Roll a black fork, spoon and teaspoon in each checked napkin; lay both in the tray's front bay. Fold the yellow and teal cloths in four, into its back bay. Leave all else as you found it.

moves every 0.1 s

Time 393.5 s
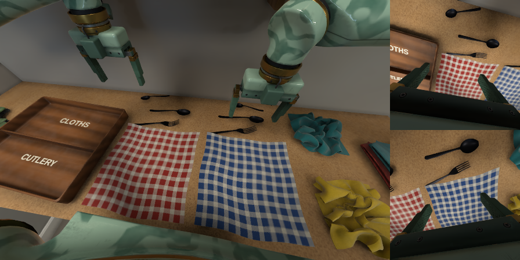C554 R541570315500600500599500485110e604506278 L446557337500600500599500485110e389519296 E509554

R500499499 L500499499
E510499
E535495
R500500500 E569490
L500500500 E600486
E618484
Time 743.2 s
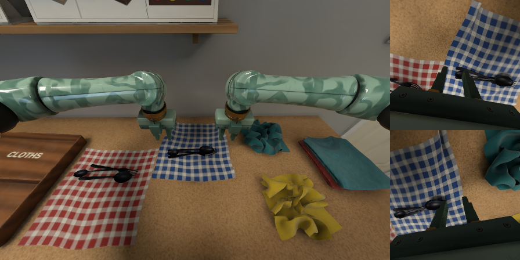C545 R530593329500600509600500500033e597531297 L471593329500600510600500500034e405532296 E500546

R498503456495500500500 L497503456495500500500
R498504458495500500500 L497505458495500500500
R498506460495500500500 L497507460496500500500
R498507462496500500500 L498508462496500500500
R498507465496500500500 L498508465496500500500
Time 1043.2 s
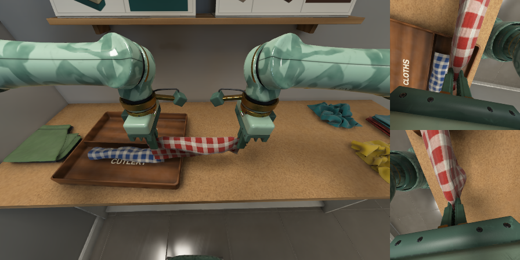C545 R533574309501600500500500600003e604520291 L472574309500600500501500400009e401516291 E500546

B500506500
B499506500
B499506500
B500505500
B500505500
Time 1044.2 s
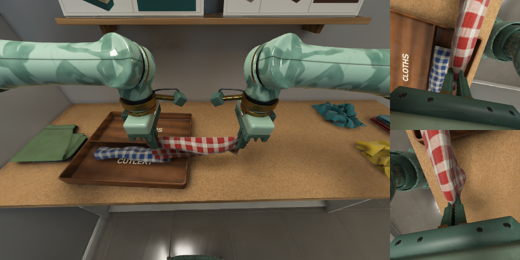C545 R533574309501600500500500600003e604520291 L472574309500600500501500400009e402516291 E500546

B500505500
B500505499
B500504500
B500504500
B500503500
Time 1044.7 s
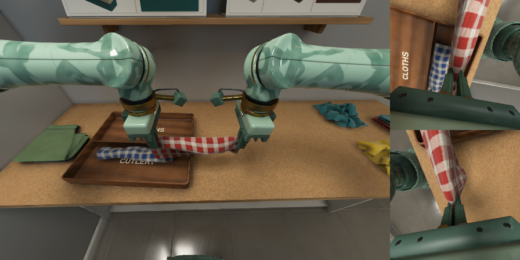C545 R533574309501600500500500600003e604520292 L472574309500600500501500400009e401516291 E500546

B499503500
B499503500
hold
B500502500
hold
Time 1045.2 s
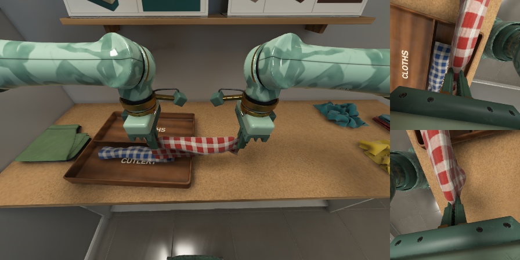C545 R533574309501600500500500600003e603520291 L472574309500600500501500400009e401516291 E500546

B500501500
hold
hold
B500501500
hold
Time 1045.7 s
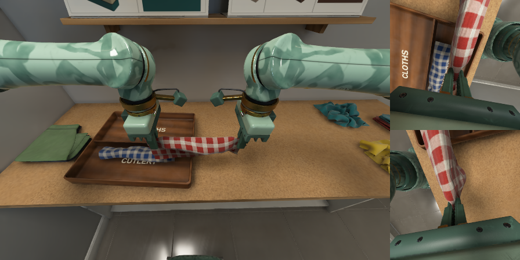C545 R533574309501600500500500600003e603520291 L472574309500600500501500400009e401516291 E500546

hold
B500501500
B500502500
B500503500
B500503500
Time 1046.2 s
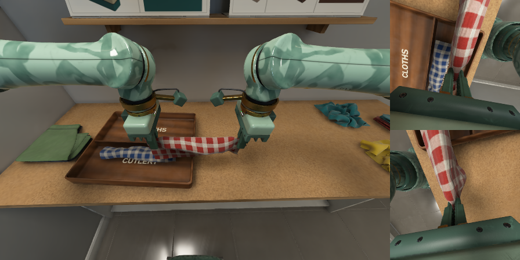C545 R533574309501600500500500600003e604520291 L472574309500600500501500400009e401516291 E500546

B500503500
B500503500
B500504500
B500504500
B500504500
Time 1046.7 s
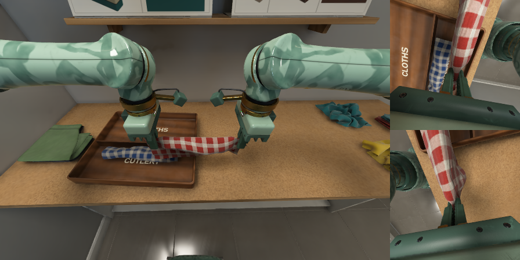C545 R533574309501600500500500600003e603520291 L472574309500600500501500400009e401516291 E500546

B499504500
B499505500
B500505500
B500505500
B500506500
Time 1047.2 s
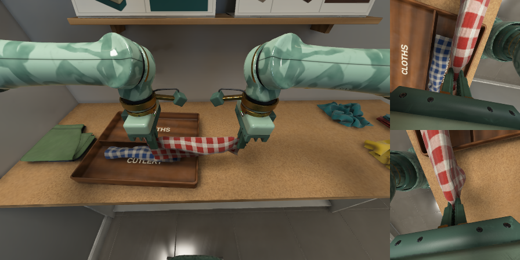C545 R533574309501600500500500600003e604520291 L472574309500600500501500400009e402516291 E500546

B500506500
B500506500
B499505500
B499505499
B500506499
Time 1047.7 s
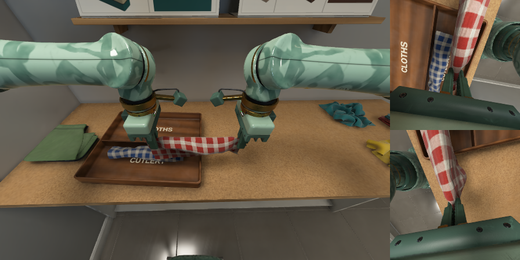C545 R533574309501600500500500600003e604520292 L472574309500600500501500400009e401516291 E500546

B500506500
B500506500
B499505500
B500505500
B500505500
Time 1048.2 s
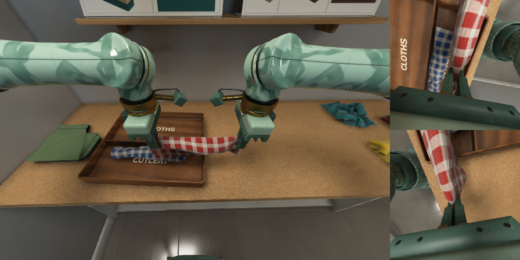C545 R533574309501600500500500600003e604520292 L472574309500600500501500400009e401516291 E500546

B500505500
B499505500
B499504500
B500504500
B500504500
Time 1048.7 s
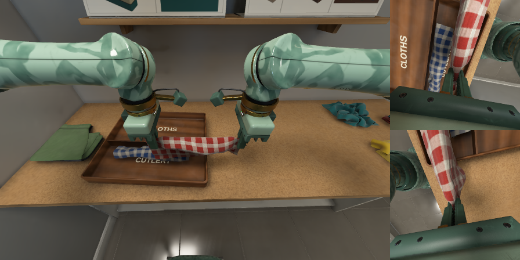C545 R533574309501600500500500600003e604520291 L472574309500600500501500400009e401516291 E500546

B500504500
B500503500
B500503500
hold
B500502500
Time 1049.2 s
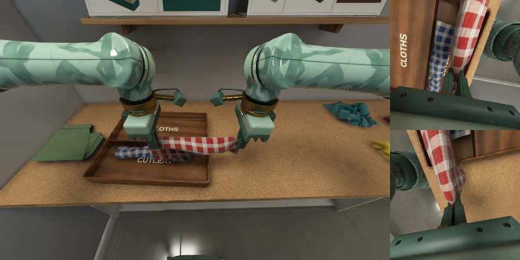C545 R533574309501600500500500600003e604520291 L472574309500600500501500400009e401516291 E500546

hold
B500501500
hold
hold
B500501500
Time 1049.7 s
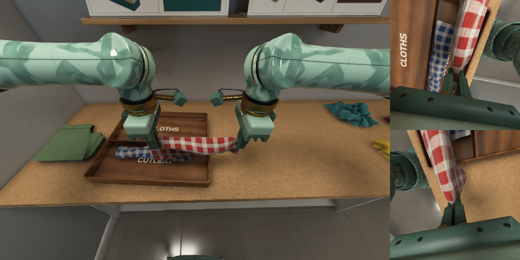C545 R533574309501600500500500600003e603520291 L472574309500600500501500400009e401516291 E500546

hold
hold
B500501500
B500502500
B500503500
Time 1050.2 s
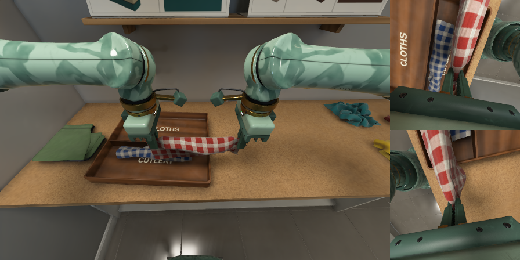C545 R533574309501600500500500600003e603520291 L472574309500600500501500400009e401516291 E500546

B499503500
B499503500
B500503500
B500504500
B500504500
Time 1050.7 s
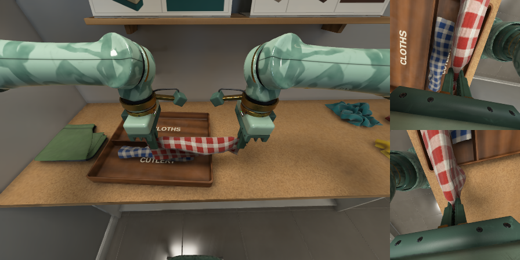C545 R533574309501600500500500600003e604520291 L472574309500600500501500400009e401516291 E500546

B500504500
B500505500
B499505500
B499505500
B500505500
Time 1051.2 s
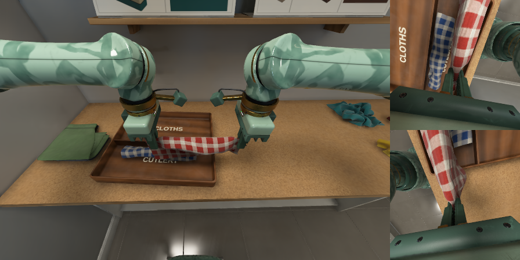C545 R533574309501600500500500600003e604520291 L472574309500600500501500400009e402516291 E500546

B500506500
B500506500
B500505500
B500505500
B499506500
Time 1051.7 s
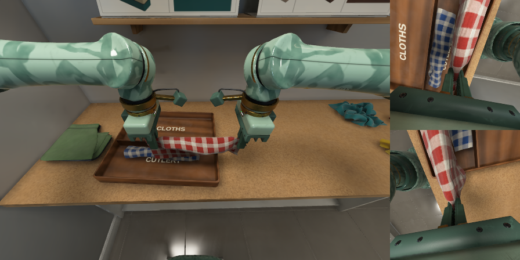C545 R533574309501600500500500600003e603520291 L472574309500600500501500400009e401516291 E500546

B499506500
B500505500
B500505500
B500505500
B500506500
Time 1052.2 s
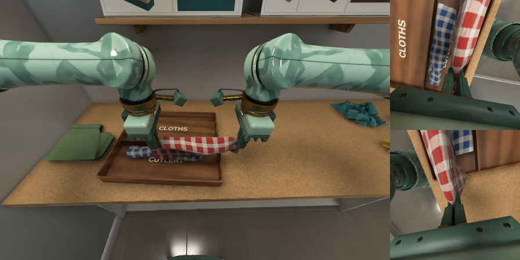C545 R533574309501600500500500600003e604520291 L472574309500600500501500400009e401516291 E500546

B500505500
B499505500
B499504500
B500504499
B500504500
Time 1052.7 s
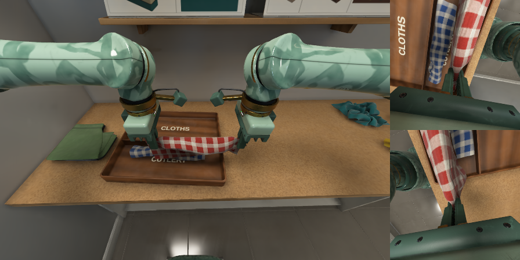C545 R533574309501600500500500600003e604520292 L472574309500600500501500400009e401516291 E500546

B500504500
B500504500
hold
B500502500
B500502500
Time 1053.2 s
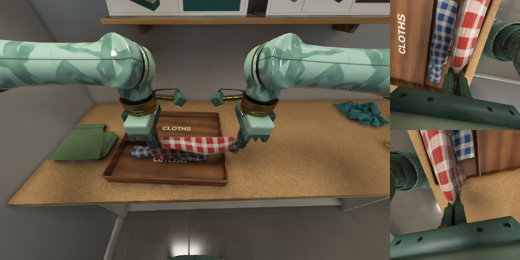C545 R533574309501600500500500600003e603520291 L472574309500600500501500400009e401516291 E500546

hold
B500502500
hold
hold
hold
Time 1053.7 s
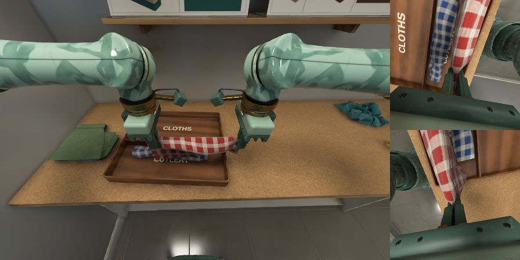C545 R533574309501600500500500600003e604520291 L472574309500600500501500400009e401516291 E500546

hold
B499501500
hold
B500502500
B500502500
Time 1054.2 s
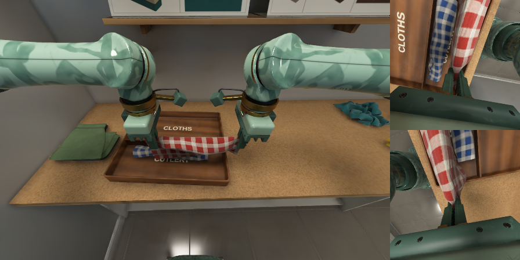C545 R533574309501600500500500600003e604520291 L472574309500600500501500400009e401516291 E500546

B500503500
B500503500
B500503500
B500503500
B500504500
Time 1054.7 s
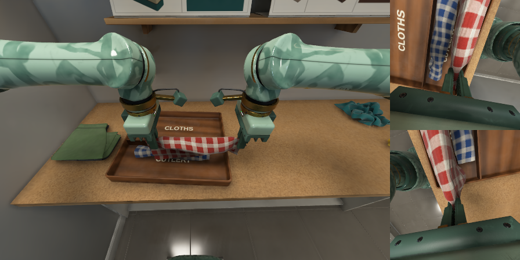C545 R533574309501600500500500600003e604520291 L472574309500600500501500400009e401516291 E500546

B500505500
B499505500
B499505500
B500505500
B500505500
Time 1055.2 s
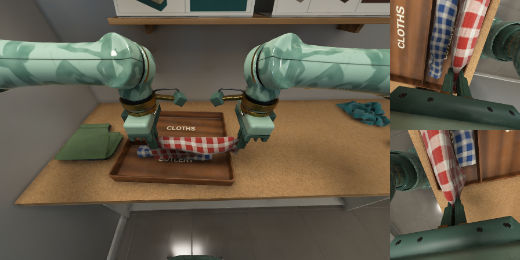C545 R533574309501600500500500600003e604520291 L472574309500600500501500400009e401516291 E500546

B500505500
B500505500
B500506500
B499506500
B499506500
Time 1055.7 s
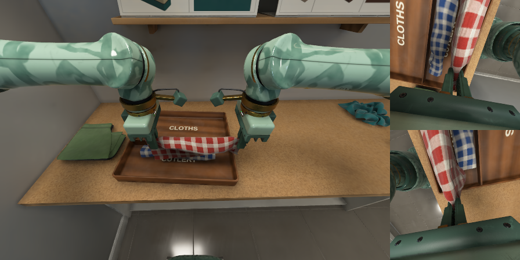C545 R533574309501600500500500600003e603520291 L472574309500600500501500400009e401516291 E500546

B500505500
B500505500
B500505500
B499506500
B500506500
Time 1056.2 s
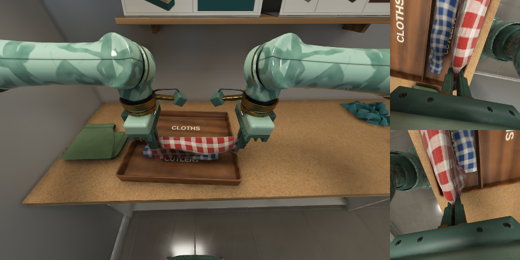C545 R533574309501600500500500600003e604520291 L472574309500600500501500400009e402516291 E500546

B500505500
B500505500
B499504500
B499504500
B500504500
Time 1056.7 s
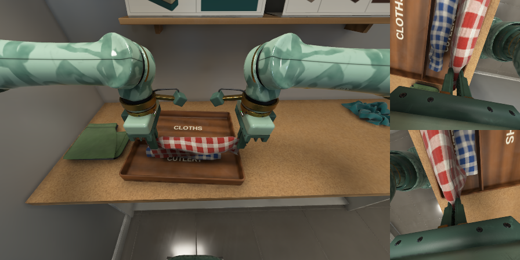C545 R533574309501600500500500600003e603520291 L472574309500600500501500400009e401516291 E500546

B500504499
B500504500
hold
B500503500
hold
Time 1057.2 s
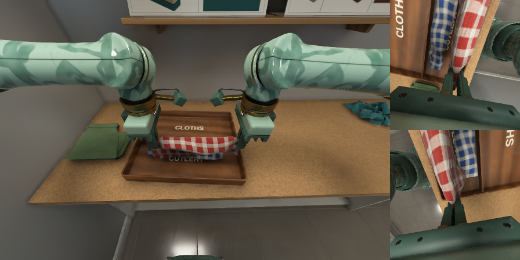C545 R533574309501600500500500600003e603520291 L472574309500600500501500400009e401516291 E500546

B500502500
hold
B500501500
hold
hold
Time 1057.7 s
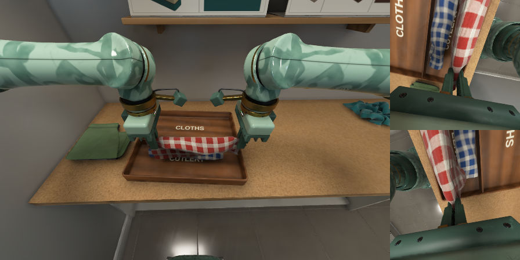C545 R533574309501600500500500600003e603520291 L472574309500600500501500400009e401516291 E500546

B500501500
hold
B500502500
B500502500
B500503500
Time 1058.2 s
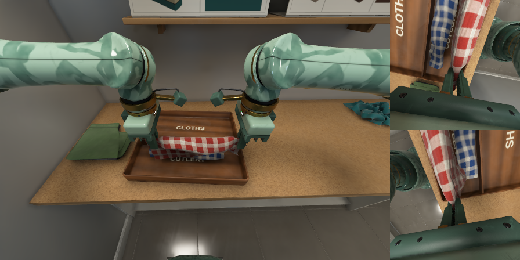C545 R533574309501600500500500600003e604520291 L472574309500600500501500400009e401516291 E500546

B499503500
B499504500
B500504500
B500505500
B500505500
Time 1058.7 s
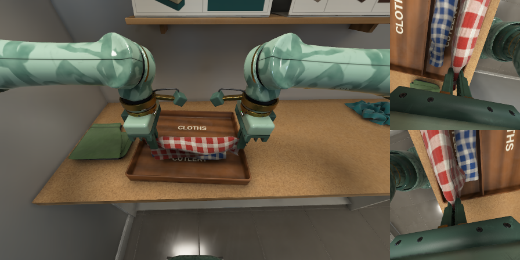C545 R533574309501600500500500600003e604520291 L472574309500600500501500400009e401516291 E500546

B500505500
B500505500
B499505500
B499506500
B500506500
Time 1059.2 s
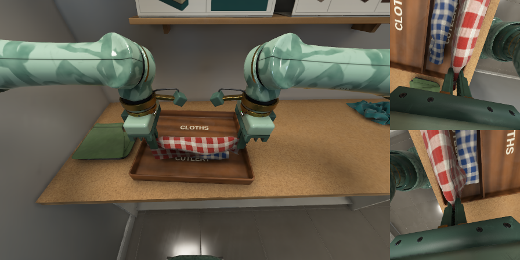C545 R533574309501600500500500600003e604520291 L472574309500600500501500400009e401516291 E500546

B500505500
B500505500
B500505500
B500505499
B499505500
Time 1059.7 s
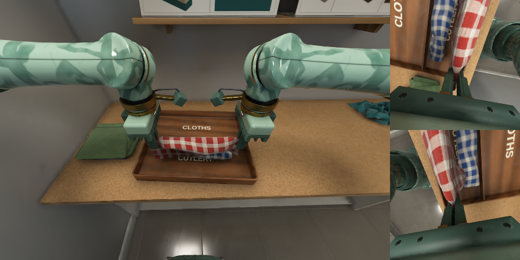C545 R533574309501600500500500600003e604520291 L472574309500600500501500400009e402516291 E500546

B499504500
B500503500
B500503500
B500503500
B500502500
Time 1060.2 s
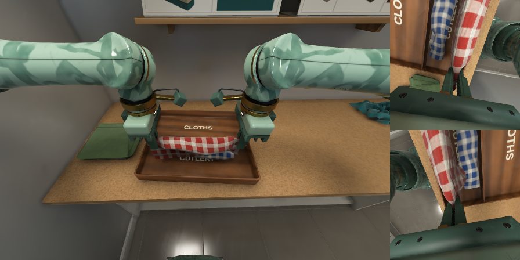C545 R533574309501600500500500600003e604520291 L472574309500600500501500400009e401516291 E500546

B500502500
hold
hold
hold
hold
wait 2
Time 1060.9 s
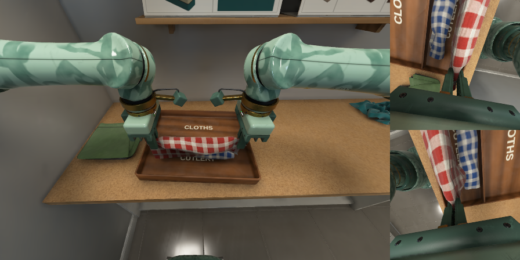C545 R533574309501600500500500600003e603520291 L472574309500600500501500400009e401516291 E500546

R500500493499500500500 L500500494499501500500
R501500486498501500500 L500500489498501500500
R501500481497501500500 L500500486497501500500
R501500481497502500500 L500500485497502500500
R501501481496502501500 L501501485497502500500
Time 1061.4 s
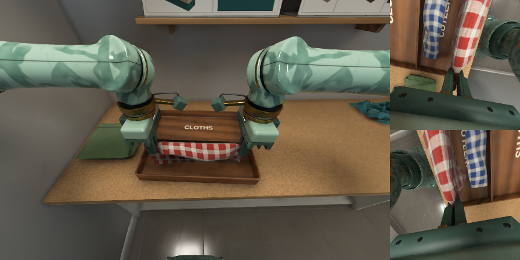C545 R534574303501600497501503600003e605520290 L472574304500600496499496400009e401516291 E500546

R501502480496501501500 L501502483497502501500
R501505479496500500500 L500505481496501501500
R500507478495500500500 L500508479495500500500
R500511481494500500500 L499511481495500500500
R500514485495500500500 L500514485495500500500
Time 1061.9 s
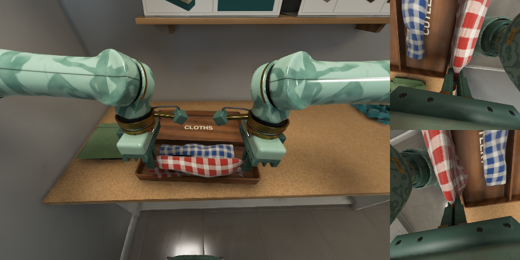C545 R534578293500599489502511599003e606521290 L472578294500599489497489401009e401517291 E500546

R501519491496500500500 L500517492496500500500
R500522496 L500519497
R500521501 L500519501
R500518505501501500500 L500517504
R500514512502501500500 L499514512502500500500
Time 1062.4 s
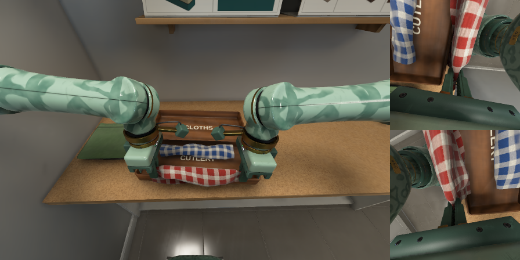C545 R534588291500599486503514599003e606528291 L472587293500599485497485401009e401524293 E500546

R500511519504500500500 L499511519504500500500
R500507523505500500500 L499508523505500500500
R500504522506500500500 L499505522506500500500
R500502521506500500500 L499503521506500500500
R499501520506500500500 L499502520506500500500
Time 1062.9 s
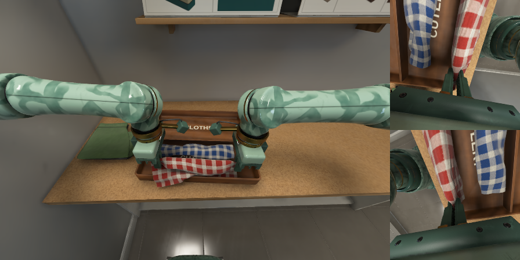C545 R534592302500600493503507600003e605531292 L472592304500600494497494400009e401527294 E500546

R499502520505500500500 L500502519505500500500
R500502518504500500500 L500502518
R500502517503500500500 L500502516503500500500
R500501514 L499502514
R500500508501500500500 L499501509502500500500
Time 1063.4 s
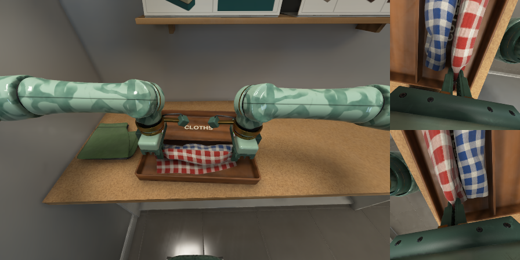C545 R533594311500600499503501600003e603533293 L472593312500600499497499400009e402529294 E500546

R500500503501500500500 L500500503
hold
R501499499
hold
hold
L499500499
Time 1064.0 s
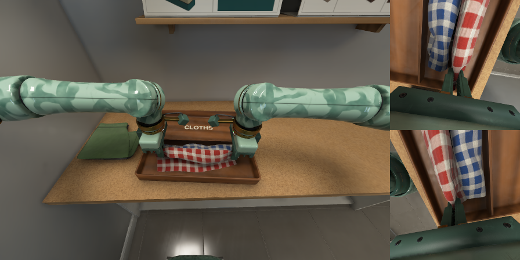C545 R533594312500600500503500600003e603533293 L472593314500600500497500400009e402529295 E500546

R500501499 L499502499
R499503498501500500500 L499504498501500500500
R499504498 L499505498
R500504498501500500500 L499505498501500500500
R500504498501500500500 L500505498501500500500
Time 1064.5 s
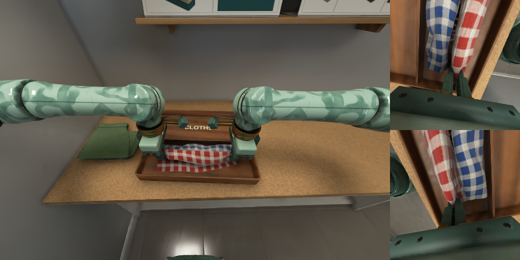C545 R533596312500600501503499600003e603534294 L471595313500600501497501400009e402531294 E500546

R500505498502500500500 L500505498
R500504498 L500505498501500500500
R500504498 L499505498
R500504498501500500500 L499505498501500500500
R500505498 L500505498502500500500
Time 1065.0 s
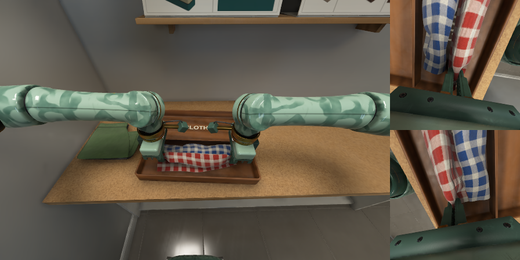C545 R533598311500600503502497600003e604536293 L471599313500600503497503400009e401533294 E500546

R500504498502500501500 L500505498
R500504498 L500505497502500500500
R501504498502500500500 L500504498
R501505497502500499500 L500504498502500500500
R500505498502500500500 L499505498
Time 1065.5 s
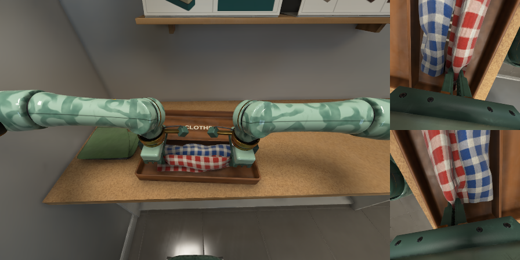C545 R533601310500600506502494600003e604538293 L472601312501600506497506400009e401534294 E500546

R500505498502500500500 L499505497502500500500
R500505498 L500505498502500500497
R500505497502500500500 L500505498
R500505498502500500500 L500505498502500501500
R500505498502500500500 L499505497
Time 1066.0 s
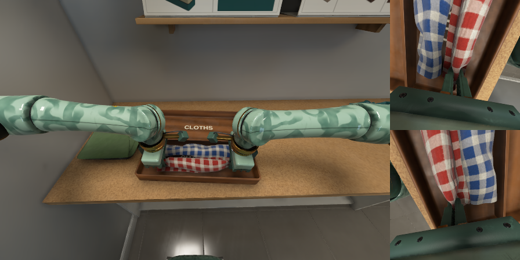C545 R533604309500600510502490600003e604540293 L472604311500600509497509400009e401536294 E500546

R500505498502500500500 L500505498502500500500
R500505497502500500500 L500505498502500500500
R501504498 L500504498502500500500
R501503499 L500502499
R500499501 L500498501499500500500
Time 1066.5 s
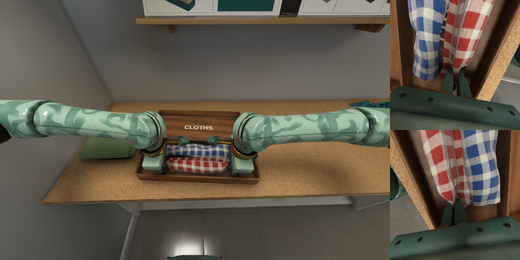C545 R533606309500599512502488599003e605541293 L472607310500599512497512401009e401538294 E500546

hold
hold
hold
hold
hold
R500500499500500500510
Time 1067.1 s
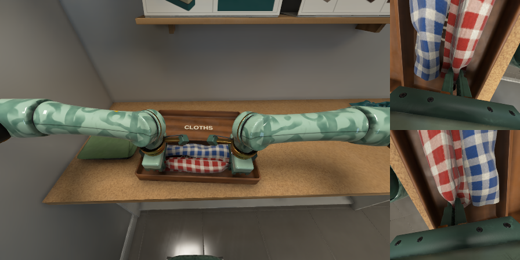C545 R533605309500599512502488599003e604541293 L472606310500599511497511401009e401537294 E500546

R500500499500500500505
R500500500500500500507 L500500499500500500505
hold
hold
hold
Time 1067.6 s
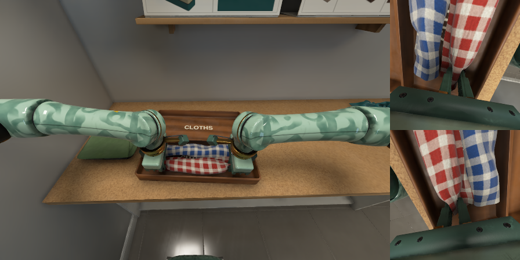C545 R533606309500599512502488599014e604541293 L472606310500599511497511401014e401537294 E500546

R500500499500500500507 L500499500500500500507
hold
hold
hold
R500499500500500500507 L500500499501500500507
hold
